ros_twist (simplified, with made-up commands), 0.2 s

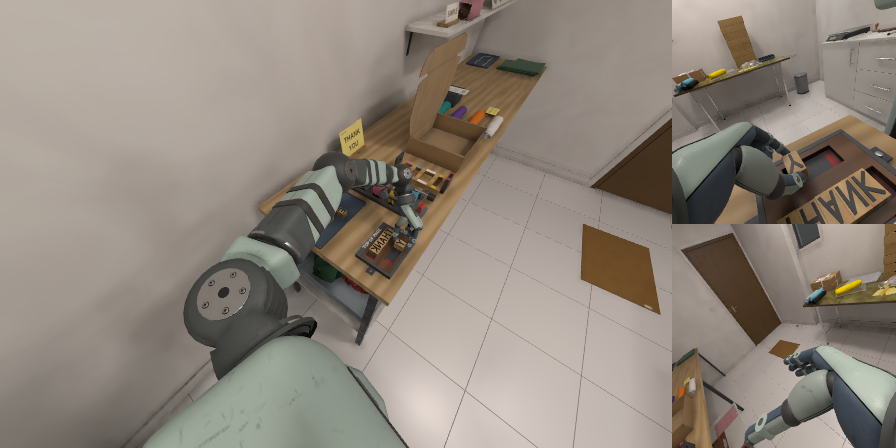R 460 -227 385, 68 66 -33, 61 -75 -24, 81, tips 13 -10 103, 18 89 104, 3 90 105, -11 90 102. L 508 221 44, -54 -11 -83, -19 98 0, 14, tips 13 -21 104, 13 -58 105, 5 -38 53, -8 -36 47. Base. Head 49 51. Camera 103 57 621, 40 47 -78, 76 -65 0

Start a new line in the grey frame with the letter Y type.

right_twist: {linear: {x: 0.000, y: 0.000, z: 0.000}, angular: {x: 0.00, y: 0.00, z: 0.00}}
right_gripper: {position: 0.081}
right_thumb: {thumb_x: 0.000, thumb_y: 0.000, thumb_z: 0.000}
right_index: {index_x: 0.000, index_y: 0.000, index_z: 0.000}
right_middle: {middle_x: 0.000, middle_y: 0.000, middle_z: 0.000}
right_ring: {ring_x: 0.000, ring_y: 0.000, ring_z: 0.000}
left_twist: {linear: {x: 0.003, y: 0.003, z: -0.019}, angular: {x: -0.02, y: 0.02, z: -0.02}}
left_gripper: {position: 0.000}
left_thumb: {thumb_x: 0.000, thumb_y: 0.000, thumb_z: 0.000}
left_index: {index_x: 0.000, index_y: 0.000, index_z: 0.000}
left_middle: {middle_x: 0.000, middle_y: 0.000, middle_z: 0.000}
left_ring: {ring_x: 0.000, ring_y: 0.000, ring_z: 0.000}
cmd_vel: {linear: {x: 0.000, y: 0.000}, angular: {z: 0.00}}
head: {pan: 0.00, tilt: 0.00}
